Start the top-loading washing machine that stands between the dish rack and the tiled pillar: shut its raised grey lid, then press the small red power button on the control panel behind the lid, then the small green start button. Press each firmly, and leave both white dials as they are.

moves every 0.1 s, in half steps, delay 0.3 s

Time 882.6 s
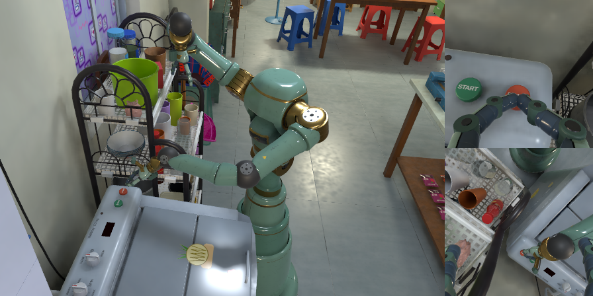C538 R474640519500600500565500424083t500450596i500549597e471628574 L431717479422562497496500600000t500503595i500495596e527690464

L502522501
L504518501
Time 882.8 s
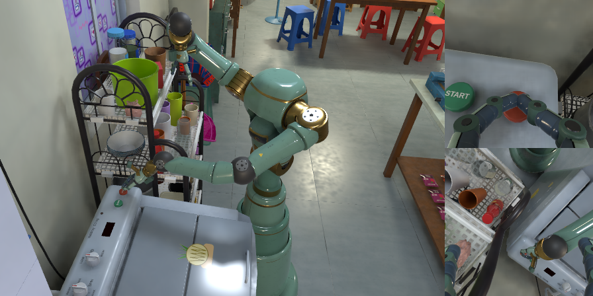C538 R474640519500600500565500424083t500450596i500549597e471628574 L428722478422562497496500600000t500503595i500495596e525690469

L504516501t500493497i500511495
Lt500489494i500517490
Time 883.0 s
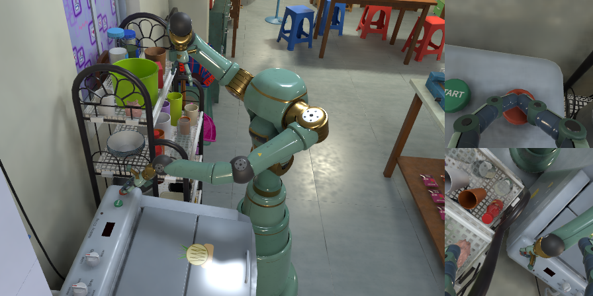C538 R474640519500600500565500424083t500450596i500549597e471628574 L427725478422562497496500600000t500503595i500495596e524691471

L506514498501498498500t500488493i500519489
L506498498t500488493i500519489
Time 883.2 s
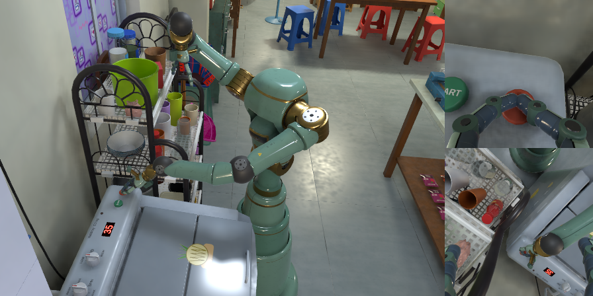C538 R474640519500600500565500424083t500450596i500549597e471627574 L427725478421561497496500600000t500503595i500495596e524692471

L505480495t500488494
L504466478
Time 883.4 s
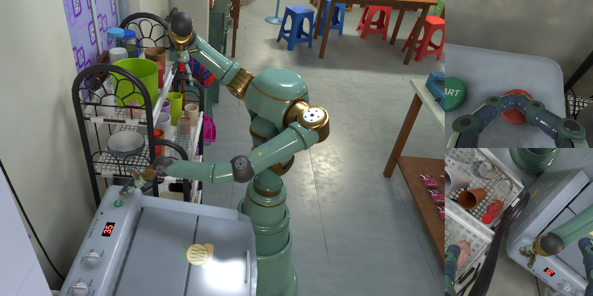C538 R474640519500600500565500424083t500450596i500549597e471628574 L427725479421561497496500600000t500502594i500495595e524692472

L504464460i500519489
L502478446t500488493
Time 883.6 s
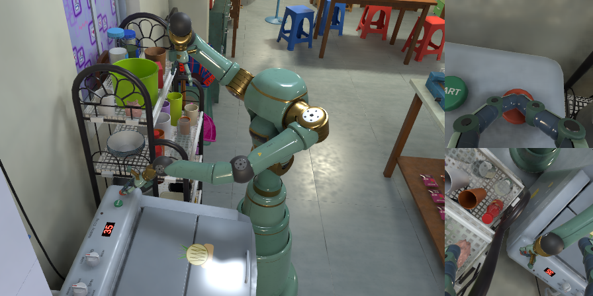C538 R474641519500600500565500424083t500450596i500549597e471628574 L427725478422562497495500600000t500502595i500496595e524692471

L501498442t500487493i500520489
L501514458
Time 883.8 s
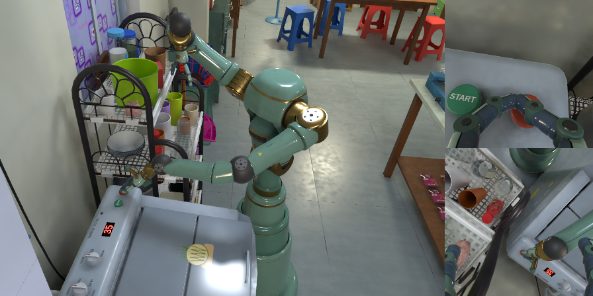C538 R474640519500600500565500424083t500450596i500549597e471628574 L427721475422562497495500600000t500501595i500496596e524690470

L503522481i500520488
L505524495
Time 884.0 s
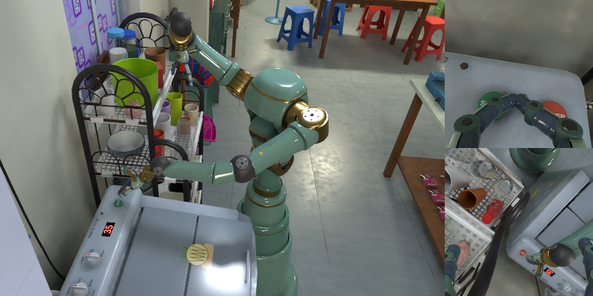C538 R474640519500600500565500424083t500450596i500549597e471628574 L427720469422562497495500600000t500501595i500496596e524688468

L506520498t500491495i500516491
L506516500t500498498i500506497
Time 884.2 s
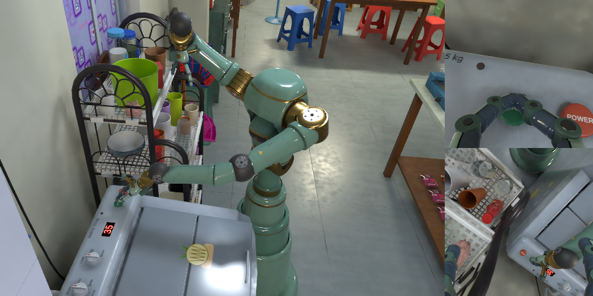C538 R474640519500600500565500424083t500450596i500549597e471628574 L426722465422562497495500600000t500501595i500495597e524687469

L507516502t500496498i500509496
Lt500490494i500516491
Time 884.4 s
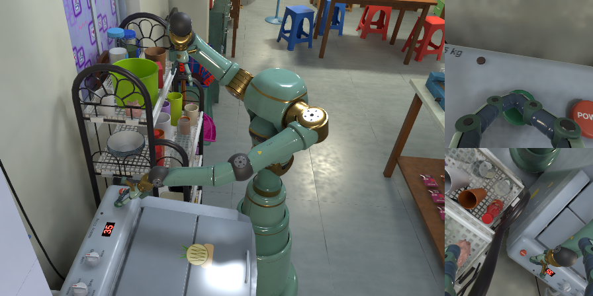C538 R474640519500600500565500424083t500450596i500549597e471628574 L426725465422562497496500600000t500501596i500495597e523688470

L508514500t500488493i500520488
L508498500t500487493i500521488
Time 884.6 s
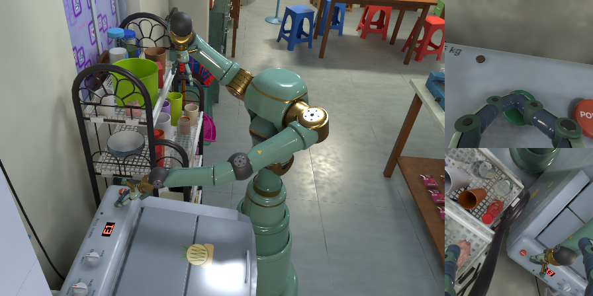C538 R474640519500600500565500424083t500450596i500549597e471628574 L426725465421561497496500600000t500501595i500495596e523688471

L509478502
L511458501
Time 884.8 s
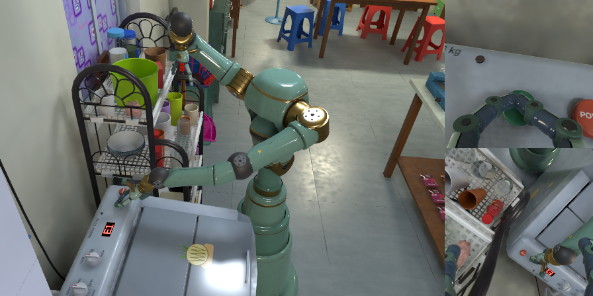C538 R474640519500600500565500424083t500450596i500549597e471628574 L426725465421561497496500600000t500501595i500495596e523688472

L513450503
L511466503
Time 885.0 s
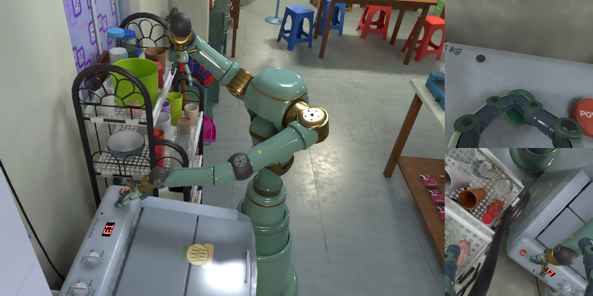C538 R474641519500600500565500424083t500450596i500549597e471628574 L426725465422562497496500600000t500501595i500496596e523689471

hold
hold
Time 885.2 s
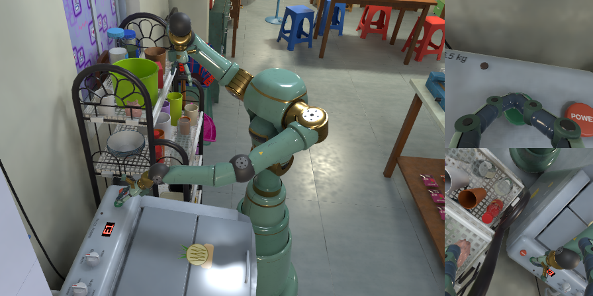C538 R474640519500600500565500424083t500450596i500549597e471628574 L427720464422562497495500600000t500501596i500495597e524687468

hold
L511478501t500488493
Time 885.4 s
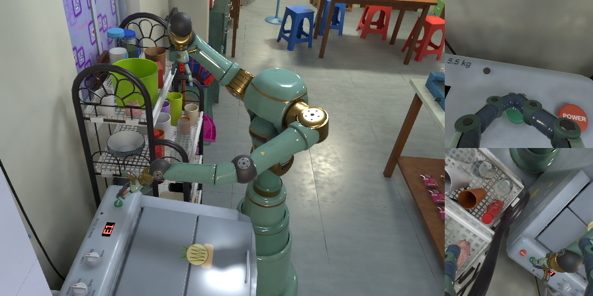C538 R474640519500600500565500424083t500450596i500549597e471628574 L428717465422562497495500600000t500501596i500495597e525686466

L517456502t500498497i500510494
L534440501t500517501i500490500
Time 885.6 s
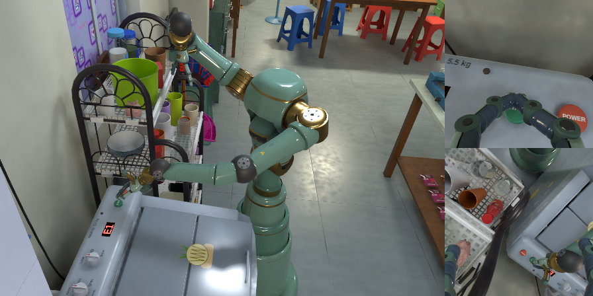C538 R474640519500600500565500424083t500450596i500549597e471628574 L427717465422562497495500600000t500501595i500495597e525686466

L551434503t500528501i500475501
L563436504t500527501i500473501
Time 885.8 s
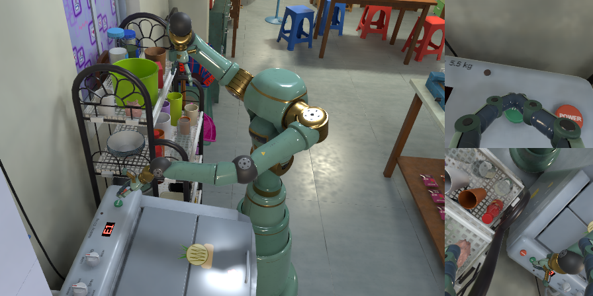C538 R474640519500600500565500424083t500450596i500549597e471628574 L428714465422562497495500600000t500501596i500495597e525686465

L565444503
L554456502i500491499
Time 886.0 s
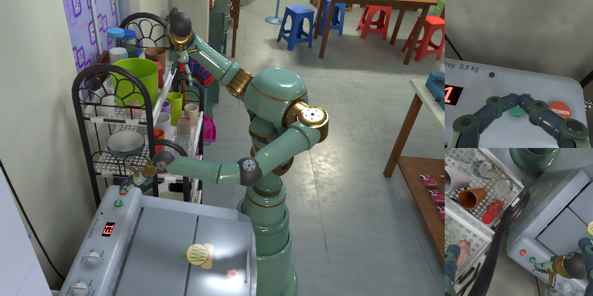C538 R474640519500600500565500424083t500450596i500549597e471628574 L432708465422562496495500600005t500509596i500493596e528684460

L542470503
L523486502t500500499
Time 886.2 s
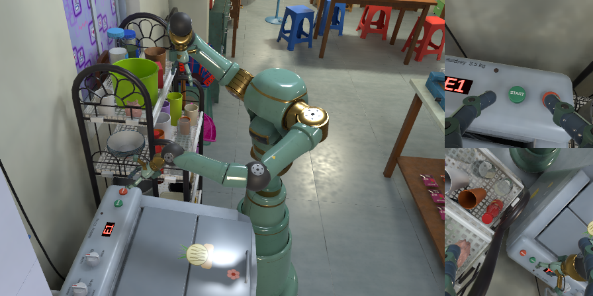C538 R474640519500600500565500424083t500450596i500549597e471628574 L439701465422562496495500600042t500527597i500475598e533682454

Lt500499500
L504498501
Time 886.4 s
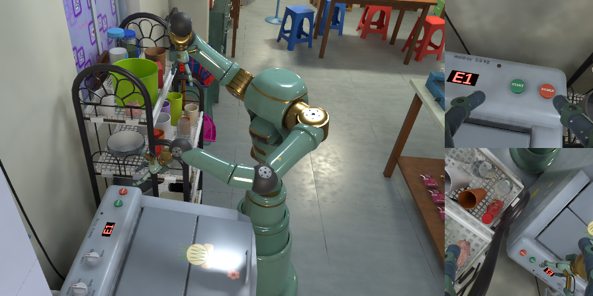C538 R474640519500600500565500424083t500450596i500549597e471628574 L444697465422562496495500600051t500531597i500470597e537681450

hold
hold
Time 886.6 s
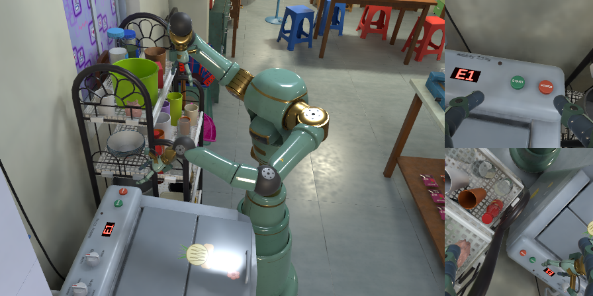C538 R474640519500600500565500424083t500450596i500549597e471628574 L446696465422562496495500600051t500531596i500469597e539681448

hold
hold
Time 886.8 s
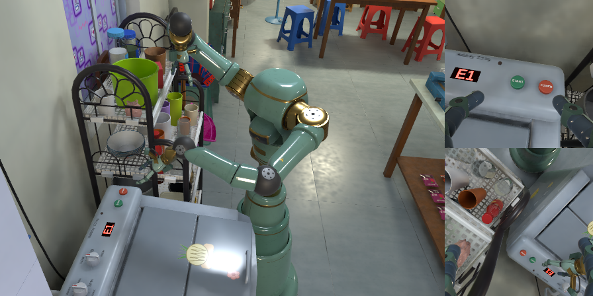C538 R474640519500600500565500424083t500450596i500549597e471628574 L446696465422562496495500600050t500530596i500469597e539681448

hold
hold
L502498501
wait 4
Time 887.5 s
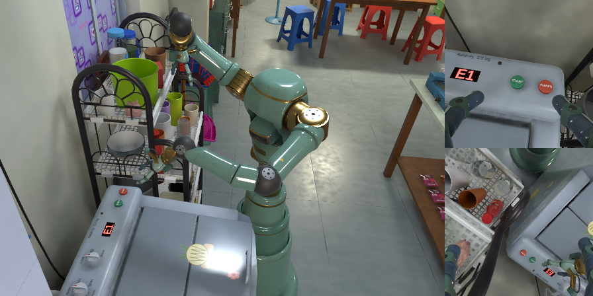C538 R474640519500600500565500424083t500450596i500549597e471628574 L446696465422562496495500600050t500530596i500469597e539681448

hold
hold
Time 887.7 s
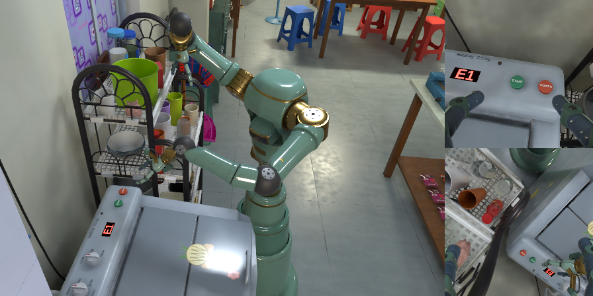C538 R474640519500600500565500424083t500450596i500549597e471628574 L446696465422562496495500600050t500530596i500469597e539681448

hold
hold
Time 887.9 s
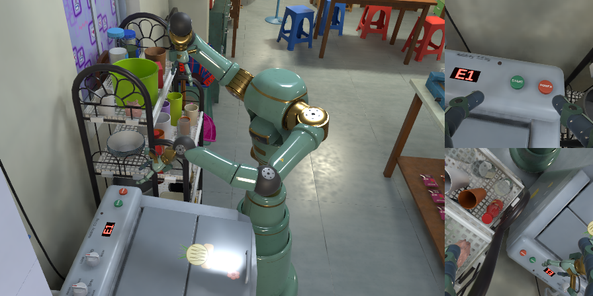C538 R474640519500600500565500424083t500450596i500549597e471628574 L446696465422562496495500600050t500530596i500469597e539681448

hold
hold
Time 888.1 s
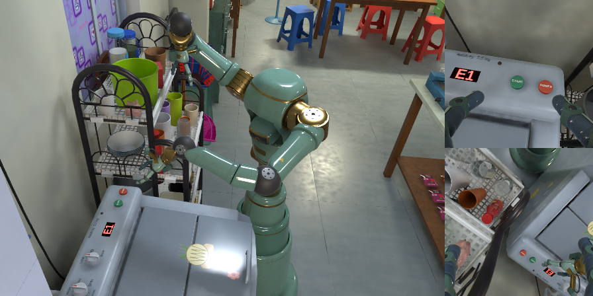C538 R474640519500600500565500424083t500450596i500549597e471628574 L446696465422562496495500600050t500530596i500469597e539681448

done
